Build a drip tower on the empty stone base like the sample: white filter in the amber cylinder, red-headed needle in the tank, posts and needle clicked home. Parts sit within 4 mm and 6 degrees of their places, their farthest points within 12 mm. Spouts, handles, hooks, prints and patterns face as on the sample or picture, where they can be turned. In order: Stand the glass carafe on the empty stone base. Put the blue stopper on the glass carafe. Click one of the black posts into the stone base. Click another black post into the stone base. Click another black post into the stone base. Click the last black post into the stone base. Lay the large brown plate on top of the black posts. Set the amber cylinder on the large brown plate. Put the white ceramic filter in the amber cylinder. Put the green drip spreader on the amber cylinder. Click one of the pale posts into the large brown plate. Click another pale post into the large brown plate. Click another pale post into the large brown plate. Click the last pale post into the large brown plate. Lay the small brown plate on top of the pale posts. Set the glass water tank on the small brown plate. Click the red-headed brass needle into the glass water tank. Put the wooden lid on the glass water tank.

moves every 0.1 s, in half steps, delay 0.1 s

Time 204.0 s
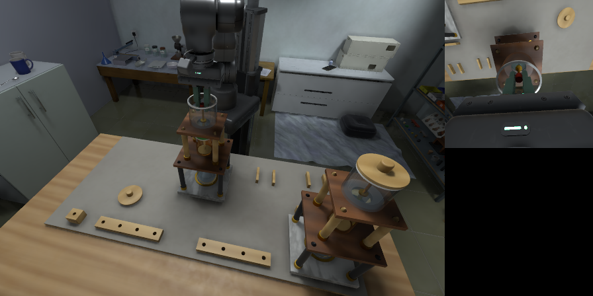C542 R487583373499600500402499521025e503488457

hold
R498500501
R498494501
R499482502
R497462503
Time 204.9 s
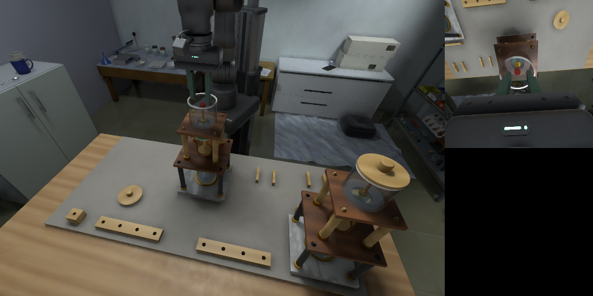C542 R485572373499600500402500521032e503487460

R439492484
R428520480
R419546479
R417562477500500500500
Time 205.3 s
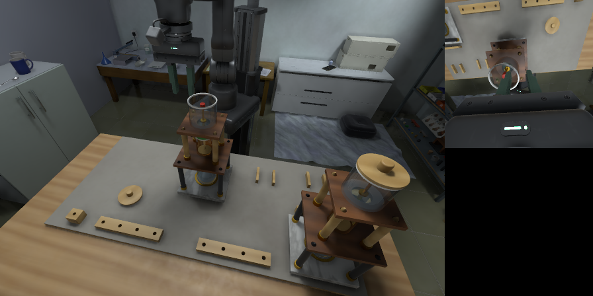C542 R471570369500600500402500521032e499489453

R417570477
R419572479
R422574480
R422572480
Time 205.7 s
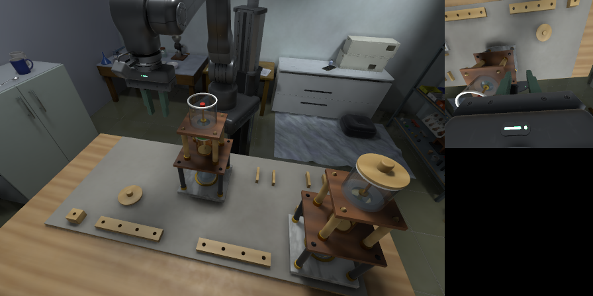C542 R456584364500600500402500521032e493493442

R422572480
R424574480
R428580480
R435584483
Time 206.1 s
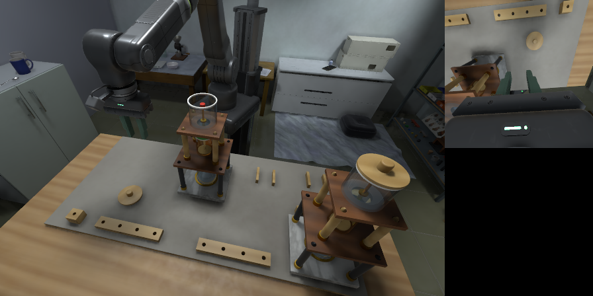C542 R437602359500600500402500521032e481502426

R440588485
R449592487
R458598489
R464602491
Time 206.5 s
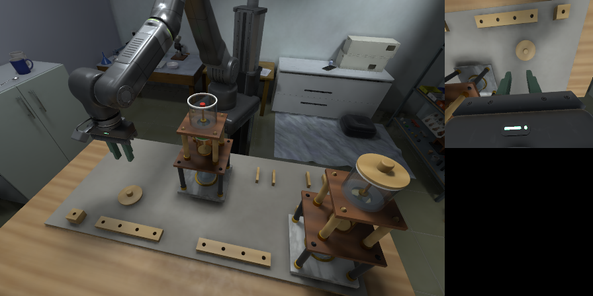C542 R424622355500600500402500521032e471513415

R474604495
R481598497
R489586499
R496568499
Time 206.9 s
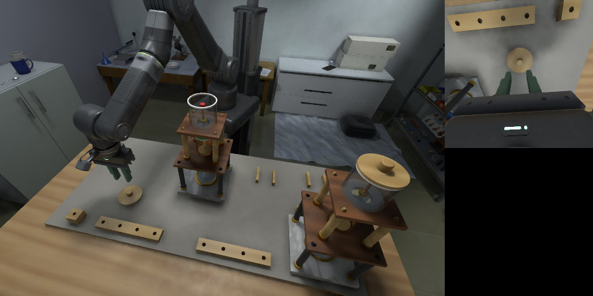C542 R419644354500600500402500521032e464525405

R501546502
R501524502
hold
hold
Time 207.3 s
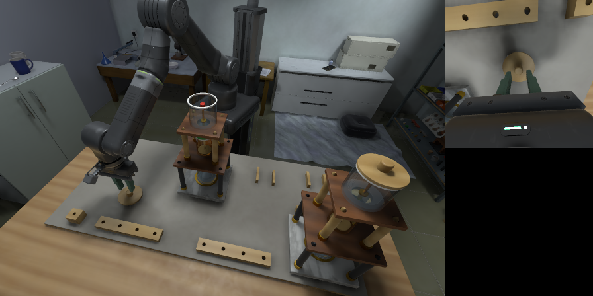C542 R418653354500600500402500521032e463529403

R501498502
hold
R501502502500500500508
R502510501
R502520501
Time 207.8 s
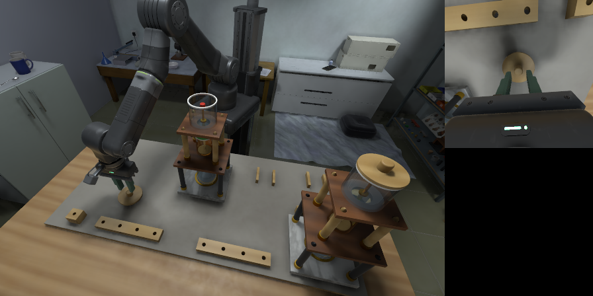C542 R418653354500600500402500521032e462529402

R501528502
R500528500
R500520500
R501512502
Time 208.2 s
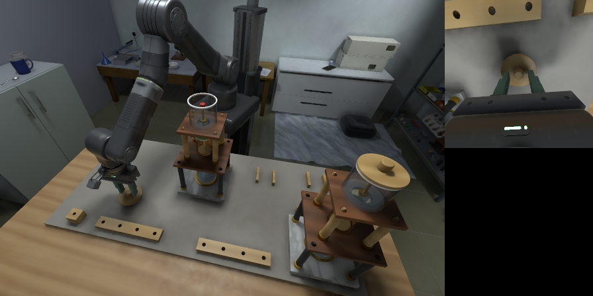C542 R419659354500600500402500521040e461533400

hold
hold
hold
R502498501500500500460
hold
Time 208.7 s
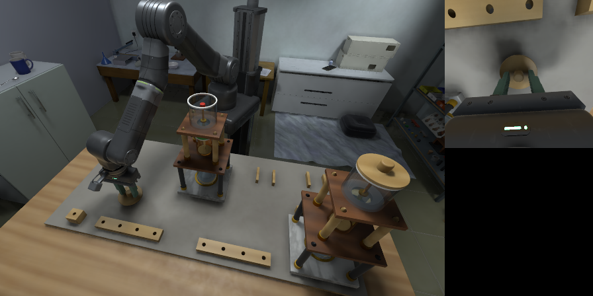C542 R418660354500600500402500521040e461533400

hold
hold
hold
hold
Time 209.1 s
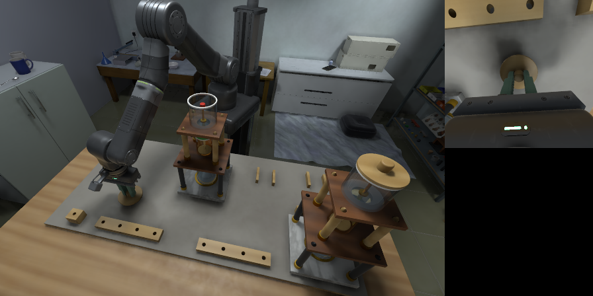C542 R419660354500600500402500521019e461533400

R500492500
R500482500
R501462502
R501442504
R503420503
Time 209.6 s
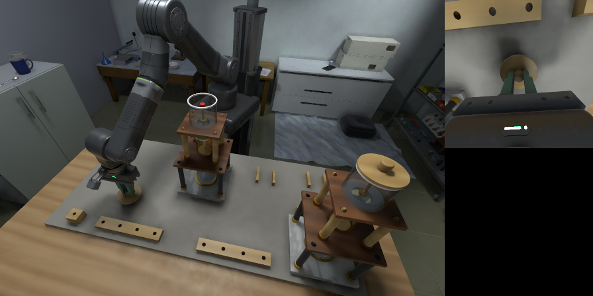C542 R419655354500600500402500521019e463529403

R507404504
R511394503
R514394505
R517394508
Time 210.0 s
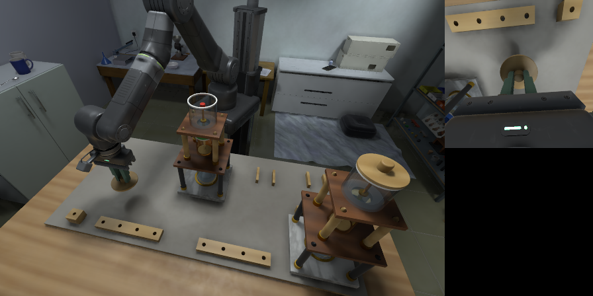C542 R420634354500600500402500521019e468517411

R521394509
R525394510
R532398510
R539400512
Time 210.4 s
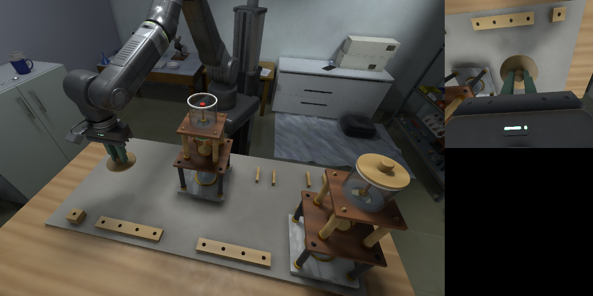C542 R425612356500600500402500521019e475507421

R545404514
R553408519
R564414520
R570422522
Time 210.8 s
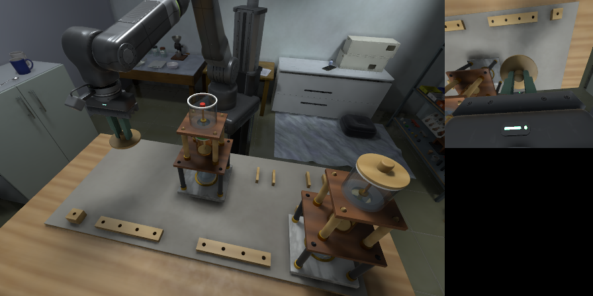C542 R435592359500600500402500521019e484498432

R577430524
R582434525
R582436525
R582436527
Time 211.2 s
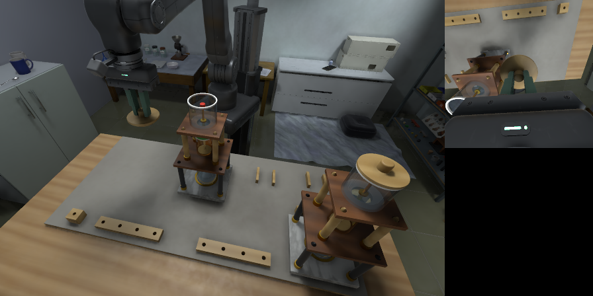C542 R452577363499600500402499521019e493492445

R584436527
R586440526
R587446528
R582458527
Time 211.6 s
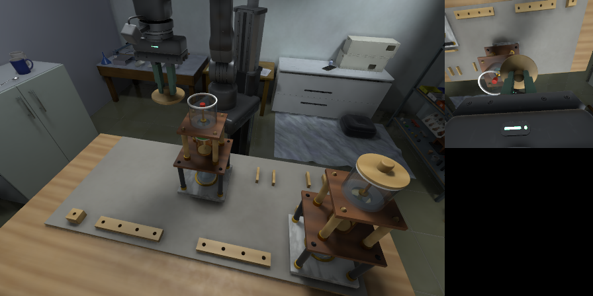C542 R470564369499600500402499521019e500488457

R573476523
R559502517
R541526514
R525534508
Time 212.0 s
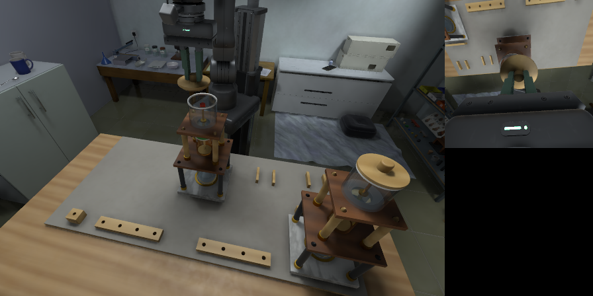C542 R485561373499600500402499521019e503487463

R512532505
R503522503
hold
hold
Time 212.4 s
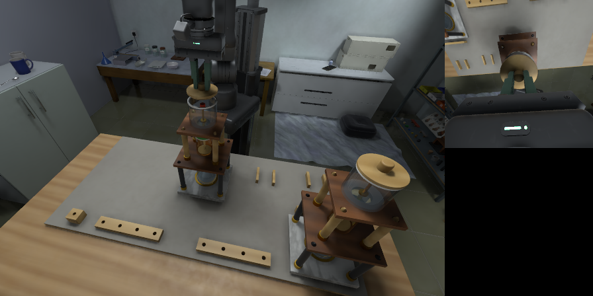C542 R487567374500600500402500521019e503487462

hold
R498506501
R498514499
R498522501
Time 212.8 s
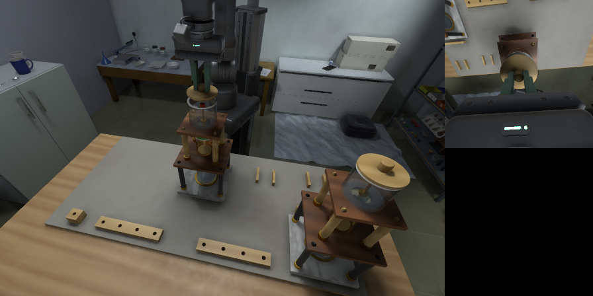C542 R487569374500600500402500521019e503487462

R500524500
R501518502
R499512502
hold
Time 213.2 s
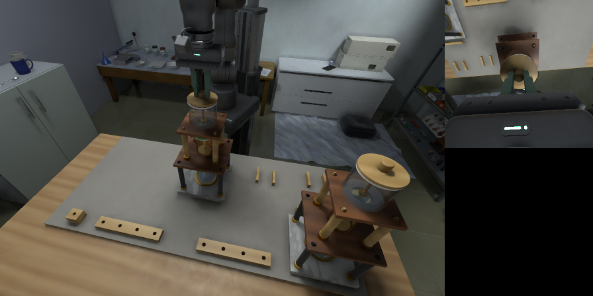C542 R487573374500600500402500521019e503487461

hold
hold
R501500502500500500532
hold
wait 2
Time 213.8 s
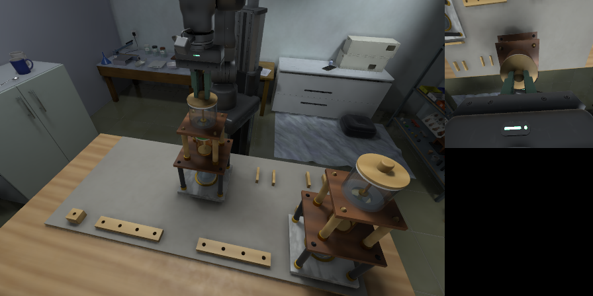C542 R487573374500600500402500521024e503487461

hold
hold
hold
R499488502
R500476506
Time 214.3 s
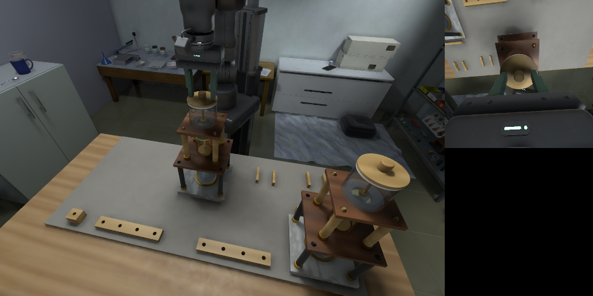C542 R487573374500600500402500521051e503487461

R503462520
R508454535
R511450555
R514450567
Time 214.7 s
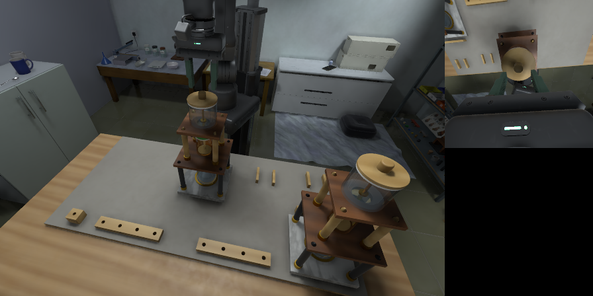C542 R488565379500600500402500521051e503486470

R513462563
R509478549
R505496532
R503508518
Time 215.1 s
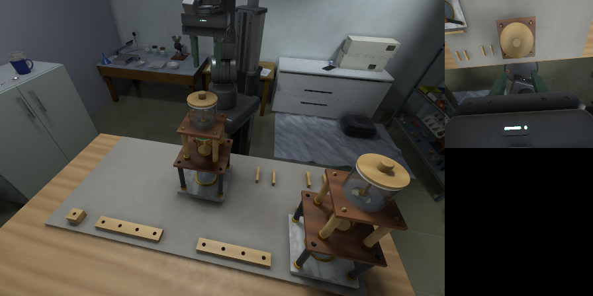C542 R491558391500600500402500521051e503486482

R502510508
hold
hold
hold
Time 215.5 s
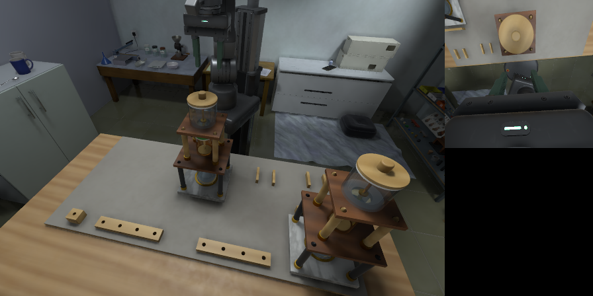C542 R491559392500600500402500521051e503486483

hold
hold
R498500499
hold
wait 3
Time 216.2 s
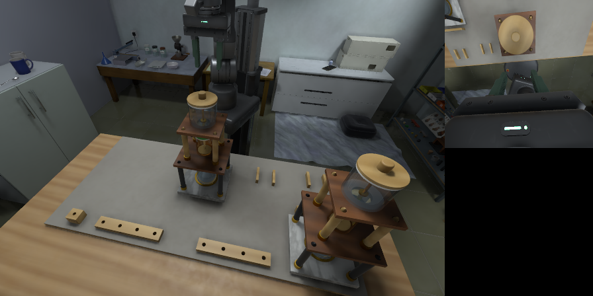C542 R491559392500600500402500521051e503486482

hold
hold
hold
hold
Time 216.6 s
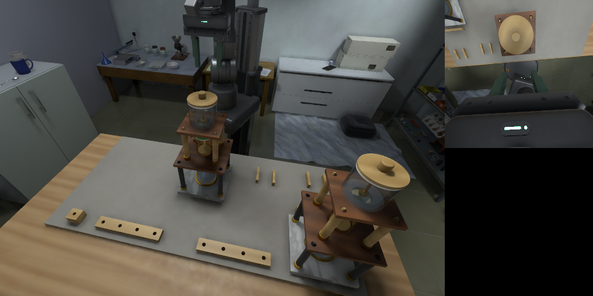C542 R491559392500600500402500521051e503486482

hold
hold
hold
hold
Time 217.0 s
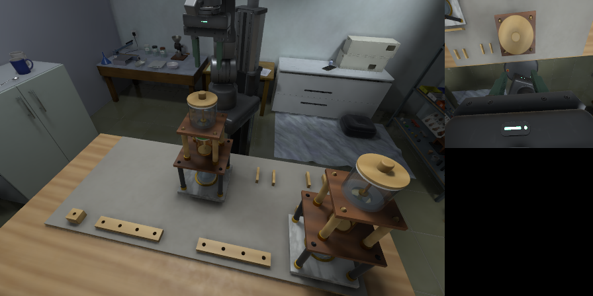C542 R491559392500600500402500521051e503486482

done
